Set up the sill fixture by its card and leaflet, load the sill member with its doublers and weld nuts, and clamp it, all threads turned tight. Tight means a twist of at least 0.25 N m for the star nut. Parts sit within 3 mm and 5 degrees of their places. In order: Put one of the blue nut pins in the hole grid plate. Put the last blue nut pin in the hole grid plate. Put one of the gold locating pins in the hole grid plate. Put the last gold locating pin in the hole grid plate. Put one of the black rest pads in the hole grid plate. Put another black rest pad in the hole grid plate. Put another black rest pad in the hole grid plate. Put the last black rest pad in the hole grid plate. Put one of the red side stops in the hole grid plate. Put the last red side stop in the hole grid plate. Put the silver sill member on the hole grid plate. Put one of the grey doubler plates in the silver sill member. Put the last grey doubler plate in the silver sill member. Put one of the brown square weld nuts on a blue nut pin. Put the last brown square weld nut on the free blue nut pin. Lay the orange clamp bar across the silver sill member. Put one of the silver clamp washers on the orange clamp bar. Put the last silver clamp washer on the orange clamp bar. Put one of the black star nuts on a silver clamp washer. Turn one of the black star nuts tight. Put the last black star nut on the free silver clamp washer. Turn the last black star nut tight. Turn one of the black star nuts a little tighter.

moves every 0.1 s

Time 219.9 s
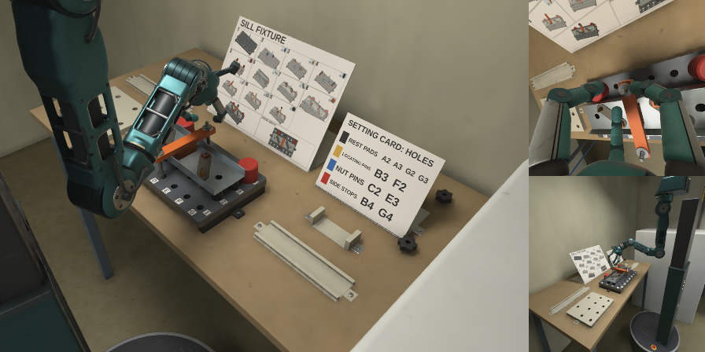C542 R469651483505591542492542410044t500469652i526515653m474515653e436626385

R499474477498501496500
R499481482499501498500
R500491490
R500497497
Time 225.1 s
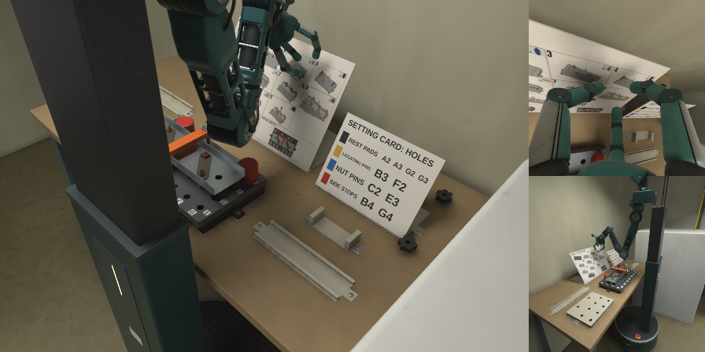C542 R532626506563576518544484412046t500469652i527516653m473516653e488636450

R545472488488493474500
R546474487488493474500
R548478487488493474500
R550482486487492473500
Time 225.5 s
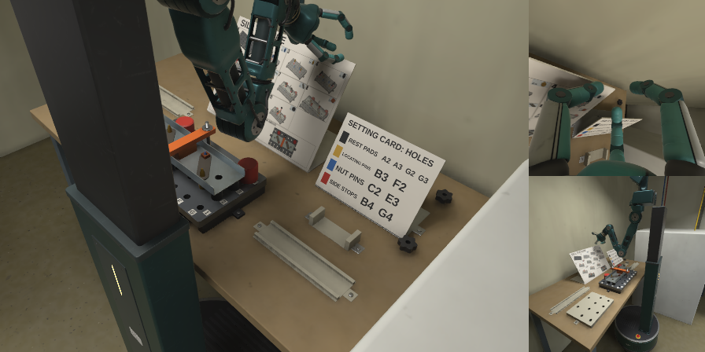C542 R552614501585551515542454422046t500469652i527516653m473516653e492635452

R551485486485491473500
R552488485483491473500
R552490483482490474500
R549495481481488474500
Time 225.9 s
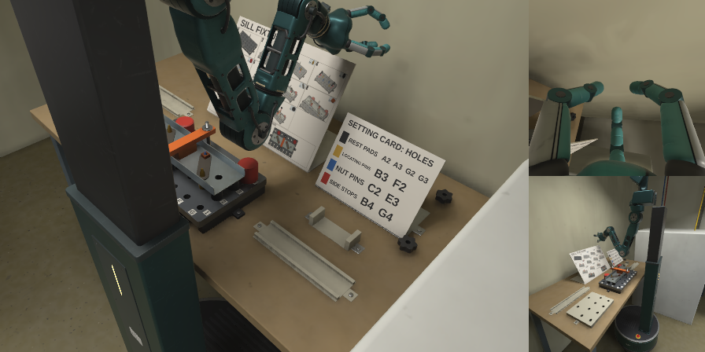C542 R574608495596520519527424441046t500469652i527516653m473516653e495636445

R546500479480487474500
R541505478479486475500
R537508478478486476500
R533512480478486476500
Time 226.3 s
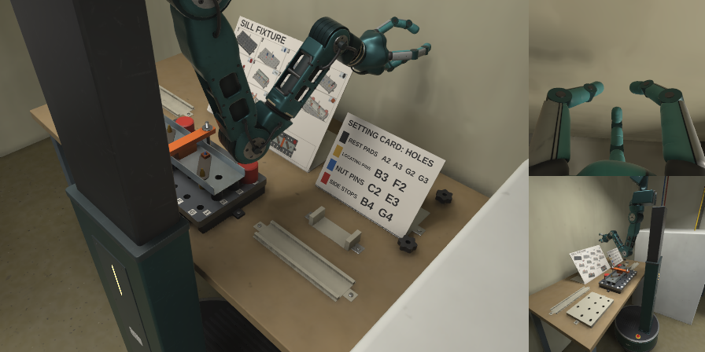C542 R592608486593494536505405470046t500469652i527516653m473516653e494637437

R529515483478486476500
R525518486478486476500
R522520488478486476500
R519520488479487477500
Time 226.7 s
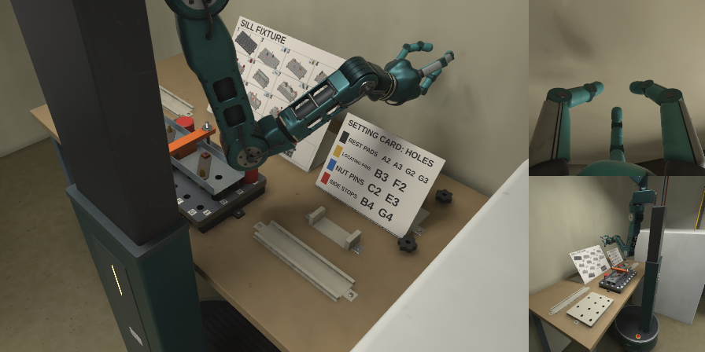C542 R601613481581479555478403496046t500469652i527516653m473516653e495638432

R517519489480488478500
R515518489481488479500
R514517489481487480500
R513516488480487482500
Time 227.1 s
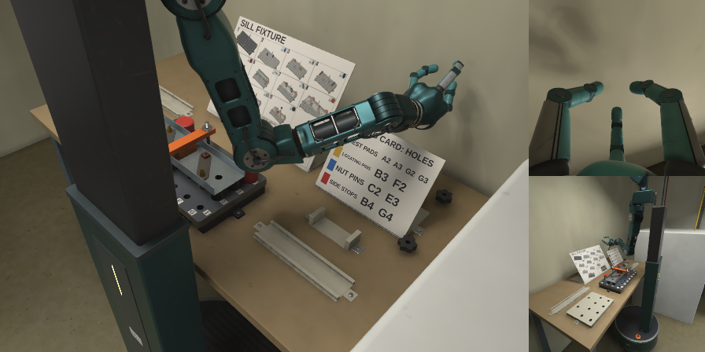C542 R608620476561475575448416515046t500469652i527516653m473516653e501636429

R513516487479486483500
R513520486476485485500
R513524485473483487500
R513528485470483491500
